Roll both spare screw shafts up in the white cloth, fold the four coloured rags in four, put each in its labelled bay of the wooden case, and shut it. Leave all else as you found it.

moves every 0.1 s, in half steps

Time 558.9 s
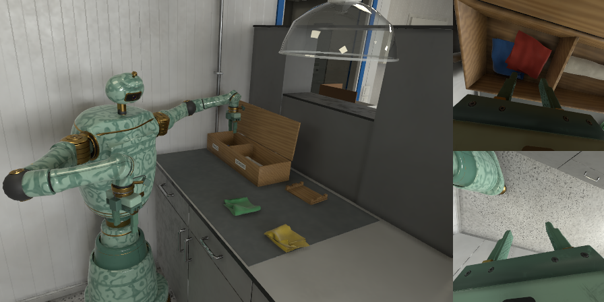C520 R423652471500600500587500451068e353610458 L514644733501600500549499413046e446604714

L496484508
L498492504
hold
hold
hold
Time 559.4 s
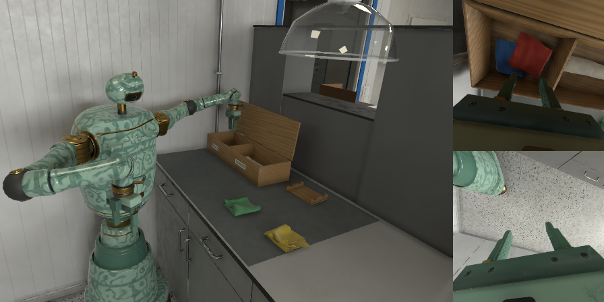C520 R423652471500600500587500451068e353610458 L514641735500600500549500413046e447603713

B502498500
B507496500
B511493500
B515489500
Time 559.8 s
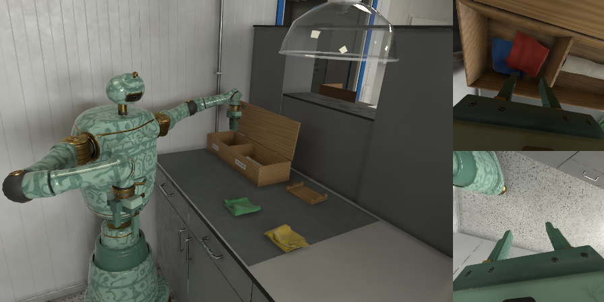C520 R425652468500600500587500451068e354609455 L515641732500600500549500413046e448603711

L498498500 B520486500
B524484501
B526483501
B528481500
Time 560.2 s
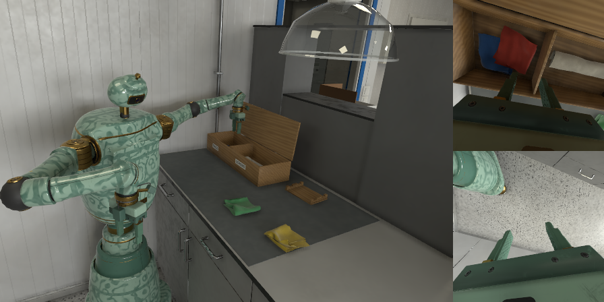C520 R431652456500600500587500451068e360610445 L521641720500600500549500413046e453603700

B530480500
B531479500
B531479500
B530480500
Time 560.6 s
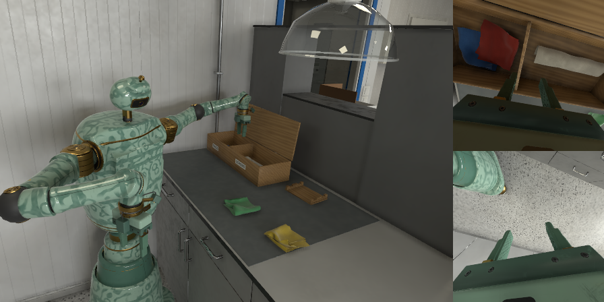C520 R438652441500600500587500451068e367610430 L528641706500600500549500413046e460603686

B529481501
B527482501
B523484500
B520486500
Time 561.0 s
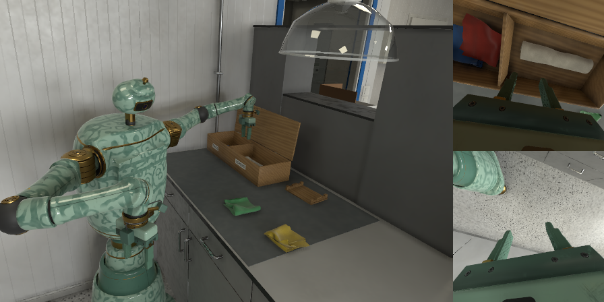C520 R444652431500600500587500451068e373610418 L534641695500600500549500413046e466603674

B516489500
B512492500
B507495500
hold
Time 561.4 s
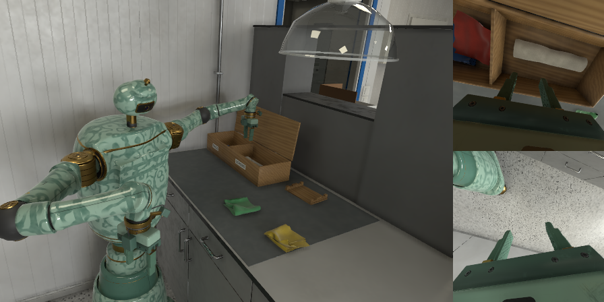C520 R447652425500600500587500451068e376610412 L537641690500600500549500413046e469603668

hold
hold
hold
hold
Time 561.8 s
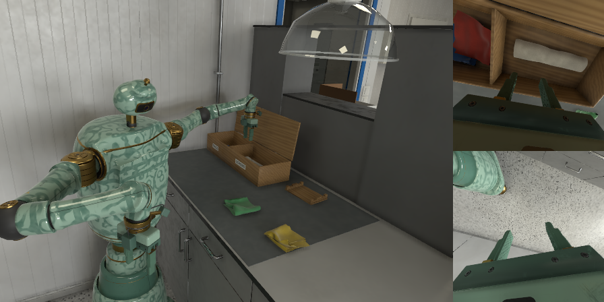C520 R447652425500600500587500451068e376610412 L536641690500600500549500413046e469603668

hold
hold
L502498482500500500503
L504496460
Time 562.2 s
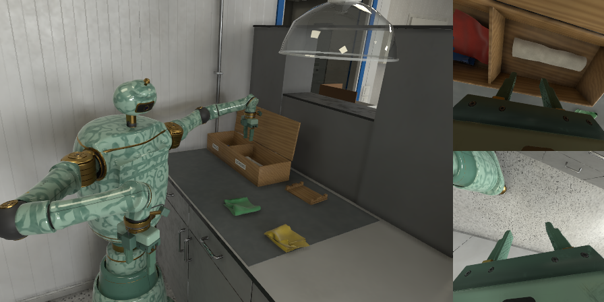C520 R447652425500600500587500451068e376610412 L537641687500600500549500413049e469603668

L505494436500498500500
L505494420
L507496410
L509496402498498500500
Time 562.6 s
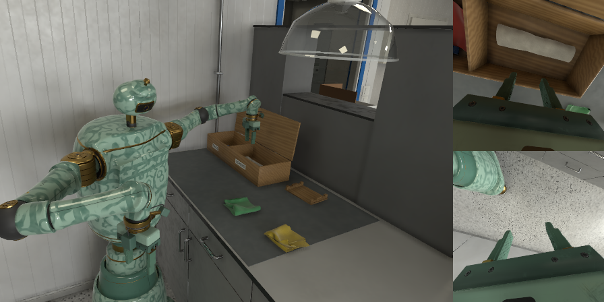C520 R447652425500600500587500451068e376610412 L538640670500600501550500413049e468603669

L509496400498498500503
L511498398
L511498398498498500500
L511500400498498500504
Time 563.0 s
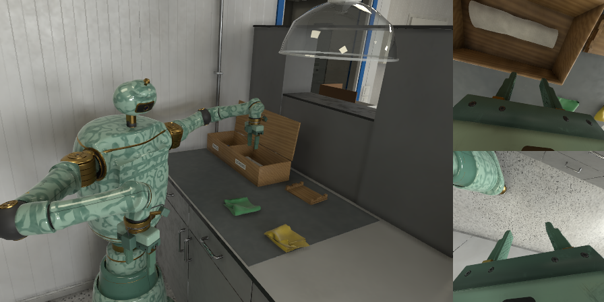C520 R447652425500600500587500451068e376609412 L540639648501600500551500414049e472604667

L511500402498498500500
L509500400
L509502398498498502500
L511506400
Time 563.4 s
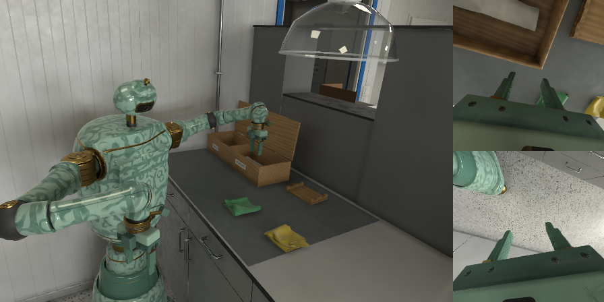C520 R447652425500600500587500451068e376609412 L542640626500600500552500415053e482607662

L511506400498498500500
L511508400e552510461
L509510400498498498503
L509510400
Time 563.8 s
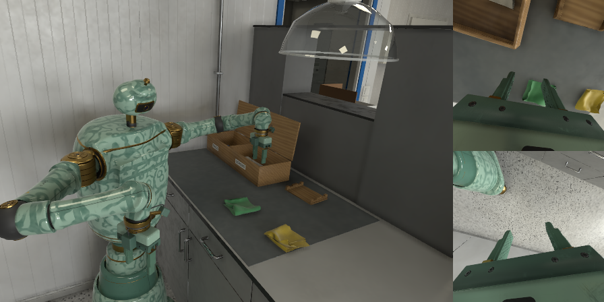C520 R447652425500600500587500451068e376609412 L545642605501600500554499416056e493610653

L511514400498498500500
L513514400
L511516402e545502440
L511516402498498500500e543496436
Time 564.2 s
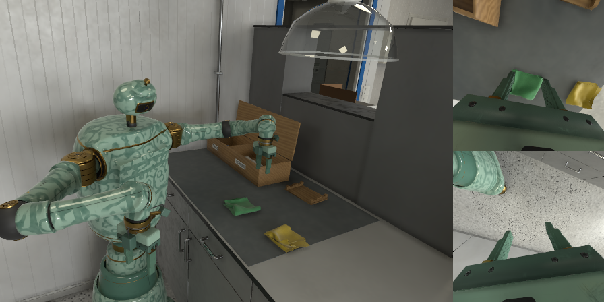C520 R447652425500600500587500451068e376609412 L547645583500600499555499416056e504612640

L511516402
L513518404498498498503
L515520406
L515522408498498498500
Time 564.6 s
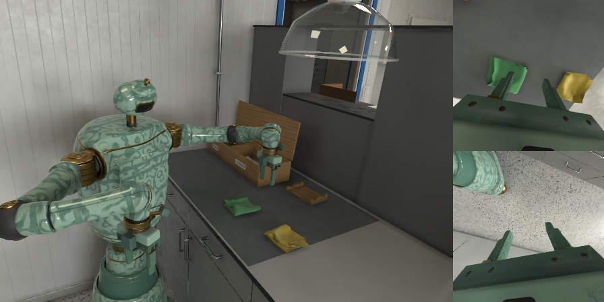C520 R447652425500600500587500451068e376610412 L550649562501600499556499417059e512614624

L517526408e523504424
L517530408498498498500e519500424
L517534410
L519540412496498498503
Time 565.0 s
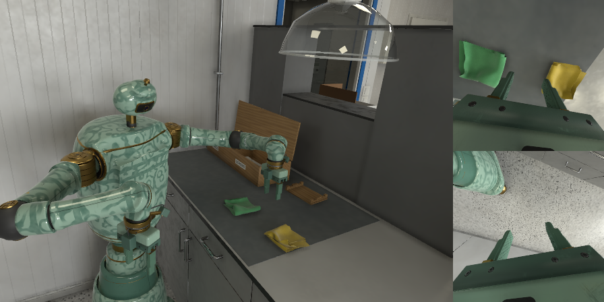C520 R447652425500600500587500451068e376610412 L553655545501600498557498418059e517615607

L519546412496498498500
L519548416498498498500
L517544424498498498500e495510422
L515536438498498496500
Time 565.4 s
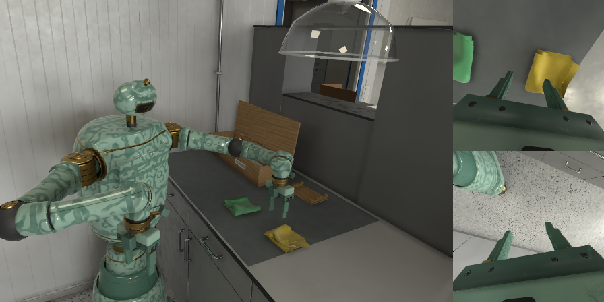C520 R447652425500600500587500451068e376610412 L558666525502600497558497419062e517618588

L512526456
L510520472
L506510486
hold
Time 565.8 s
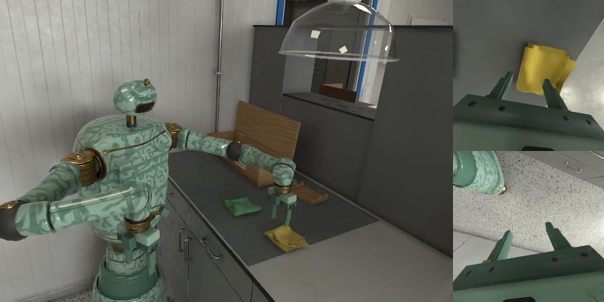C520 R447652425500600500587500451068e376610412 L559670519503600497559496419062e515619579

hold
hold
hold
hold
L502498502
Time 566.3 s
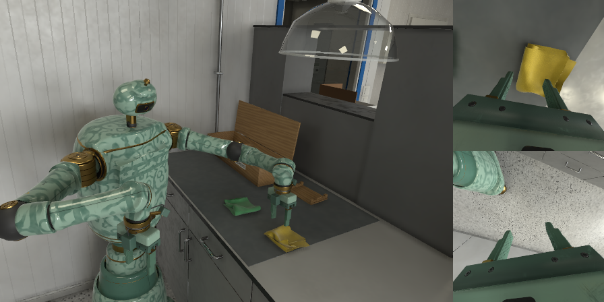C520 R447652425500600500587500451068e376610412 L559670519503600496559495419062e515620580

hold
L500498500
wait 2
L498504500
L498510498
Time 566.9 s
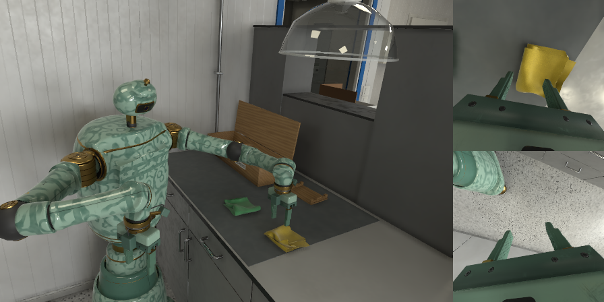C520 R447652425500600500587500451068e376610412 L559670519503600496559495419062e515620579

L498514498498502500500
L498518496
L498518496500502500500
L498516496500502500500
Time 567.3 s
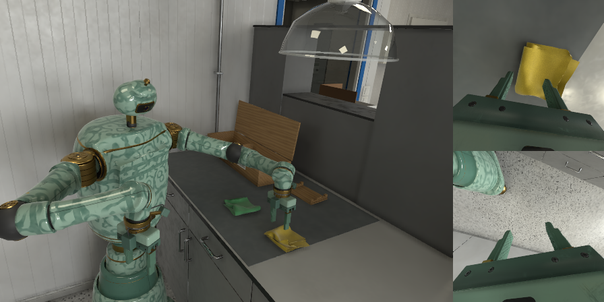C520 R447652425500600500587500451068e376610412 L559673518503600496558495419062e515622579

L498512498500502500500
L498508500500502500500
hold
hold
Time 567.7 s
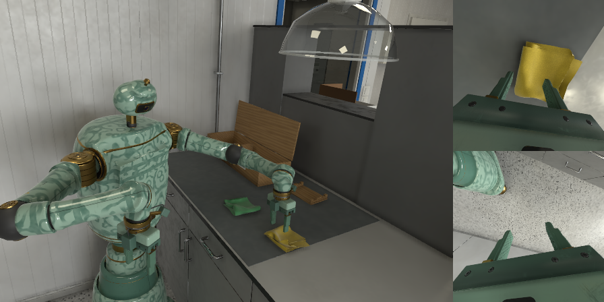C520 R447652425500600500587500451068e376610412 L559676518503600496556495418062e514623578

hold
L500504500
L500510500
L498516500
L500518500
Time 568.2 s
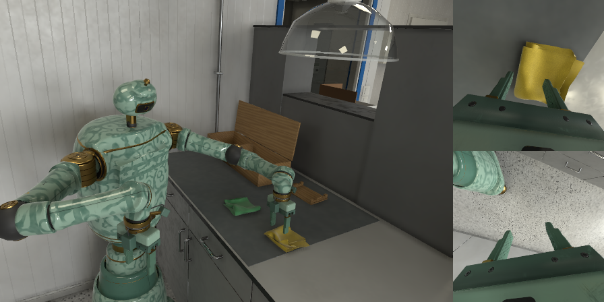C520 R447652425500600500587500451068e376610412 L559678518503600496557495418062e514624578

L500518500
L500516500
L498514500
L498508500
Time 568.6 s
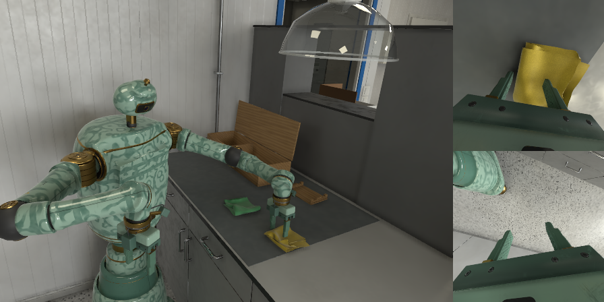C520 R447652425500600500587500451068e376610412 L559682518503600496557495418062e514626578

L500502502
L500500502
hold
hold
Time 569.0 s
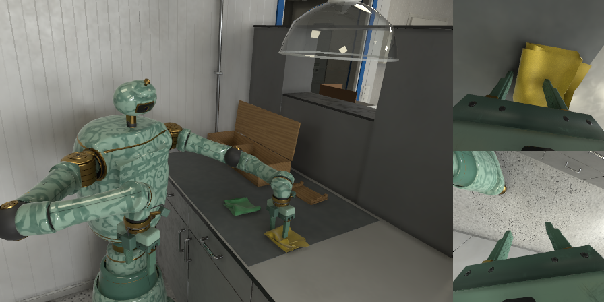C520 R447652425500600500587500451068e376610412 L559682518503600496556495418062e514626578

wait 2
L500502500
L500504500
L498506500
L500506500
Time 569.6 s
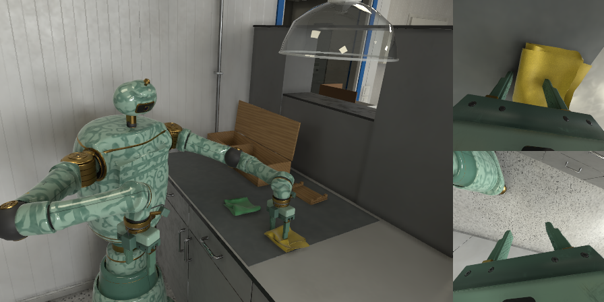C520 R447652425500600500587500451068e376610412 L559683518503600496556495418062e513627577

L500506500
L500508500
hold
L500506500
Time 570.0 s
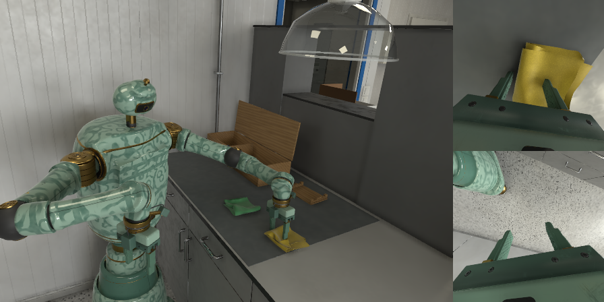C520 R447652425500600500587500451068e376610412 L559683518503600496557495418062e513626577

hold
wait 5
L500506500500500500500
hold
hold
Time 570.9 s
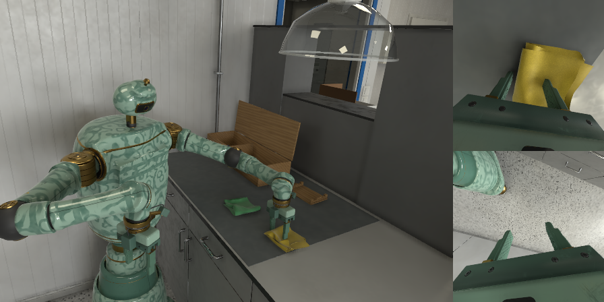C520 R447652425500600500587500451068e376610412 L559683518502600497557496418062e513626576

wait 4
L500506502500500500500
hold
L498506502502500502500
hold
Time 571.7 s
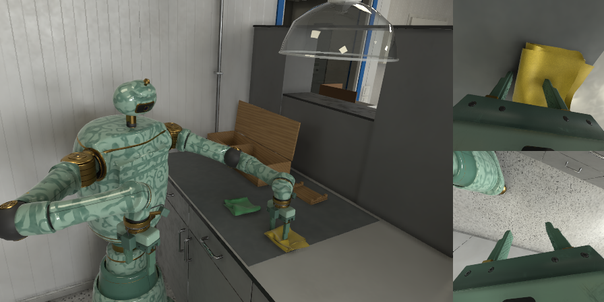C520 R447652425500600500587500451068e376610412 L559683518501600498557498418062e513626575

hold
hold
hold
hold
L500506500500502500494
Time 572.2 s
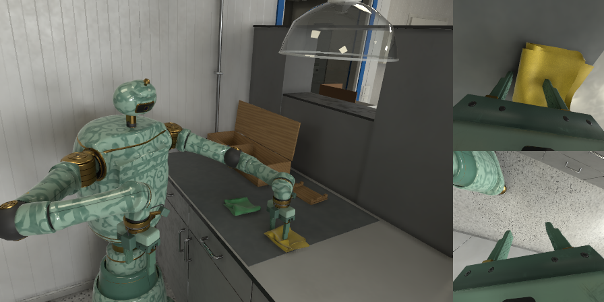C520 R447652425500600500587500451068e376610412 L559683518502600498557497418062e513626575

L502506498
L502506498500500500493
L502506496
L502506496502500502492
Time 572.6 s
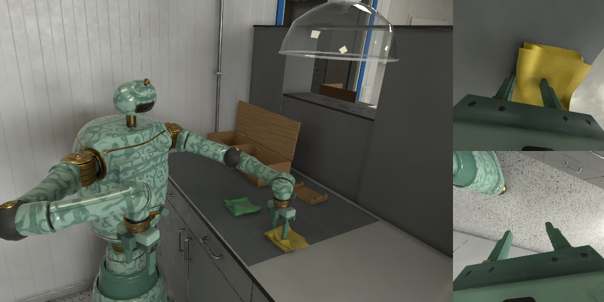C520 R447652425500600500587500451068e376610412 L560683517502600497556497417049e513626575

L504506494
L504506494500500500495
L504508494
L502506496500500500493
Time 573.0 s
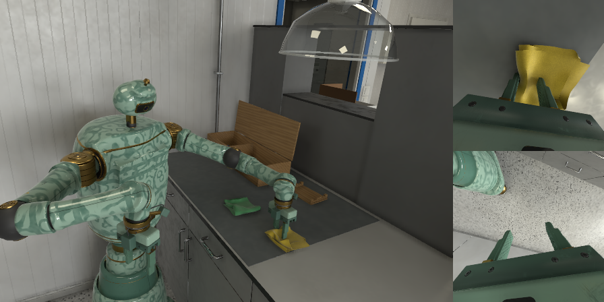C520 R447652425500600500587500451068e376610412 L560683516502600497556497417036e512625572

L502506496
L502506496502500500494
L504506494
L502508494500500502494
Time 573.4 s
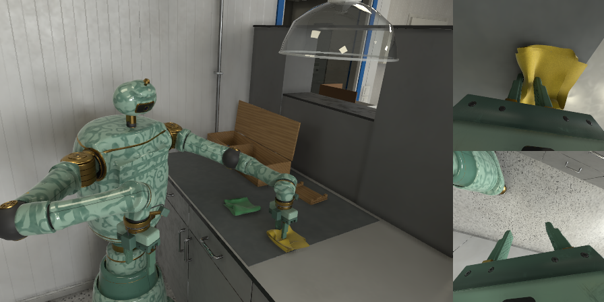C520 R447652425500600500587500451068e376610412 L561683515502600498556497417023e511625569

L504506494
L502506496
hold
hold
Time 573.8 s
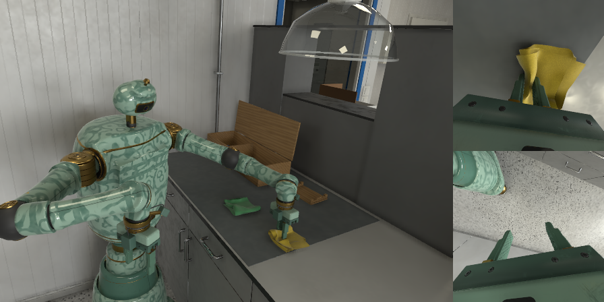C520 R447652425500600500587500451068e376610412 L562683514501600497557497418017e510624567

L500506498500500500492
L500506498500500500492
L500506500500502500495
L500506500500502500495
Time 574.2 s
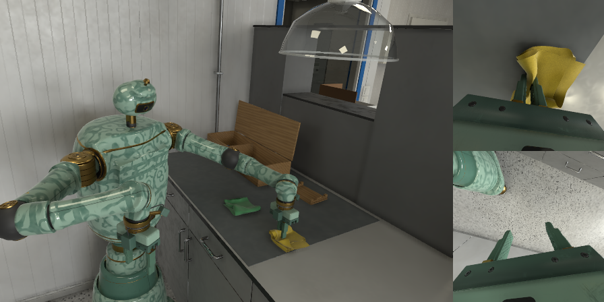C520 R446652425500600500587500451068e376610412 L562683514501600497557497418009e510624567

L500506500500500500495
hold
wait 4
L500492498502500500500
L500484496504500502500
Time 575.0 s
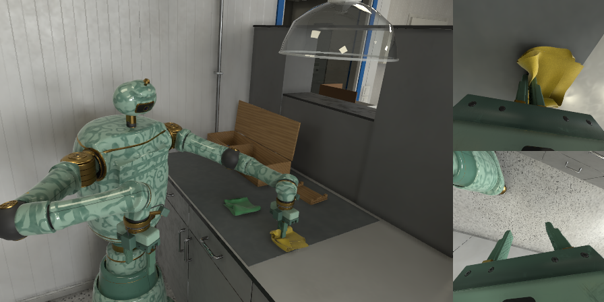C520 R447652425500600500587500451068e376610412 L562682514501600498556497417004e510623566

L502470494504500502500
L502456494504502502500
L502446494
L502442496500500500490
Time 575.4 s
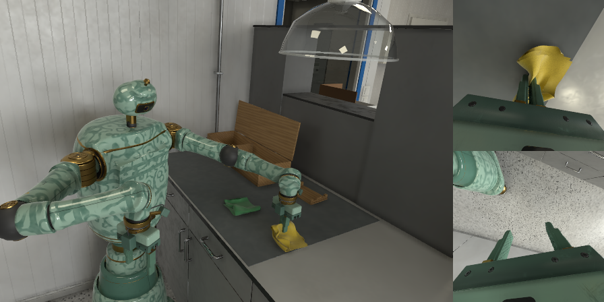C520 R447652425500600500587500451068e376610412 L562674512500600500556500417004e508617560

L502442498
L500442500
L496444506
L494442514500502500500
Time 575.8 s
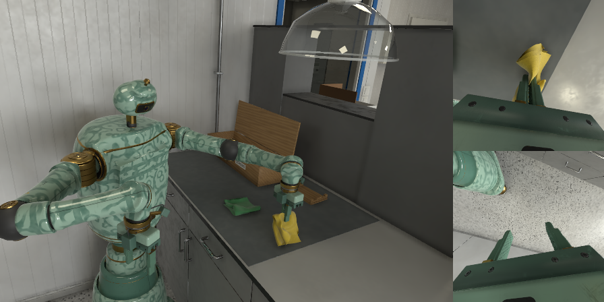C520 R447652425500600500587500451068e376610412 L563662512500600500556500417003e509610561

L492444524500504500500
L488446532
L486452536500502502500
L484456540500502502500
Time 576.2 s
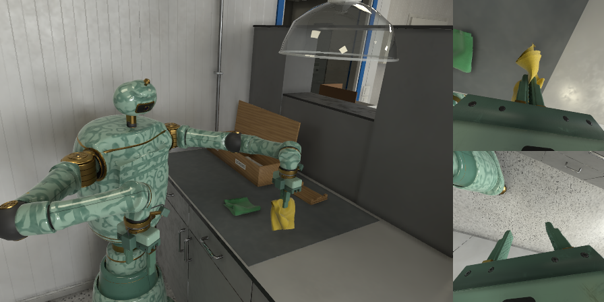C520 R447652425500600500587500451068e376610412 L561650518501600500554500416003e514606573

L484462542500502502500
L486470542500504502500
L486476542
L486476542500502500500
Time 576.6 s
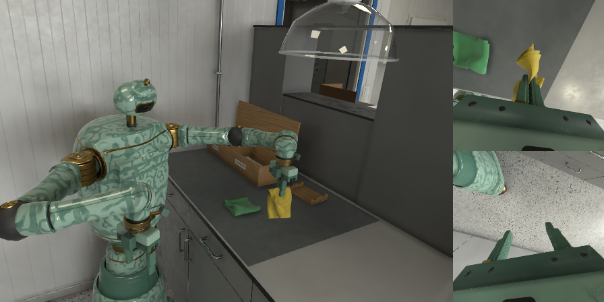C520 R447652425500600500587500451068e376610412 L558644527500600500553500415003e516603585

L488478546
L489480548500502500500
L489482550
L487482554502502502500
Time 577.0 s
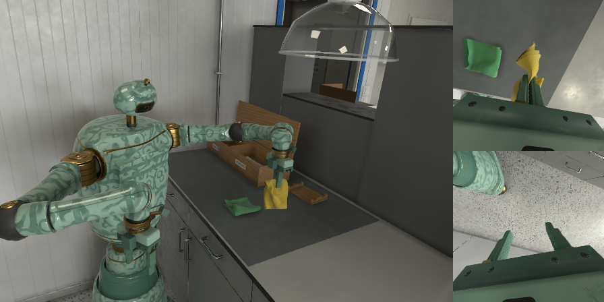C520 R447652425500600500587500451068e376610412 L556640536501600500552499414003e517601597

L487482558502502502500
L487486558500504500500
L487488560
L487490562500502502500e491506556
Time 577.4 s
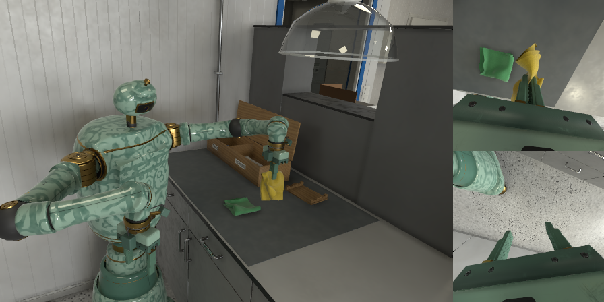C520 R447652425500600500587500451068e376610412 L553637548501600500550500413003e516600610

L489494556
L491496548
L492496536502502500500
L494498524
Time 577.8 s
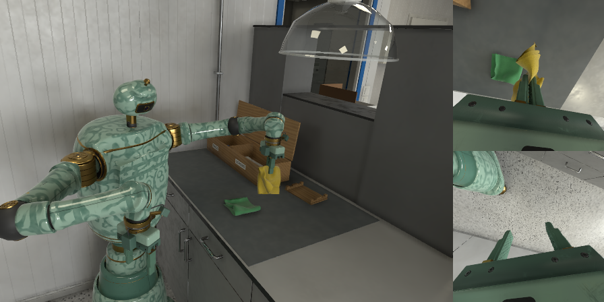C520 R447652425500600500587500451068e376610412 L551636559500600500549500413003e514601619

L496500512
hold
hold
hold
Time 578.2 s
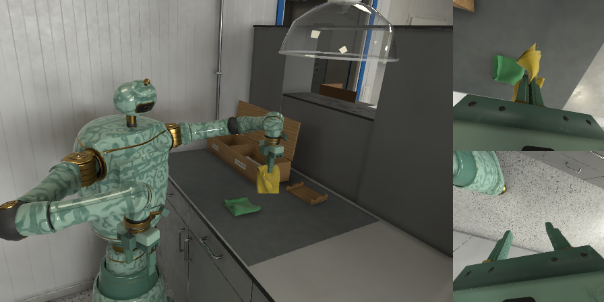C520 R447652425500600500587500451068e376610412 L550636562500600501549501413003e513601620

hold
B496502500
B489508500
B480514500
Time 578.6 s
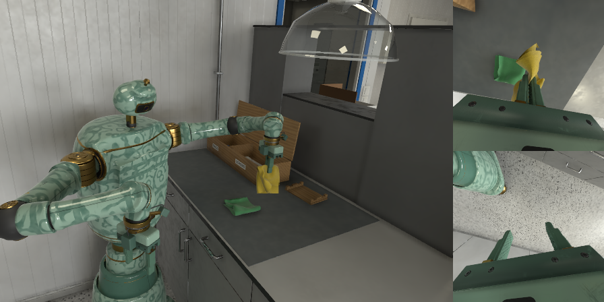C520 R446652427500600501587500451068e375610415 L549636563500600501549501413003e512601622

B471519500
B464524500
B459528500
B457529500
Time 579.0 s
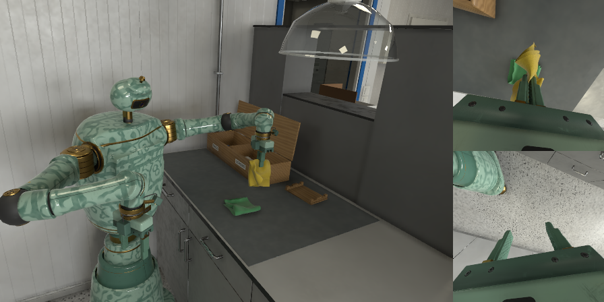C520 R439652441500600500587500451068e367610430 L542636577500600501549501413003e504601638

B457529500
B458528500
B462526500
B469521500
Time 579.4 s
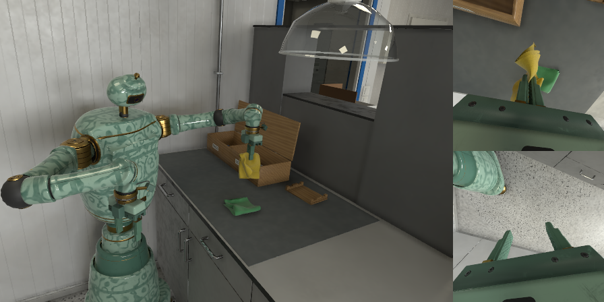C520 R429652460500600500587500451068e357610449 L532636597500600500549500413003e494601657

L502500498 B476516500
B485510500
hold
hold
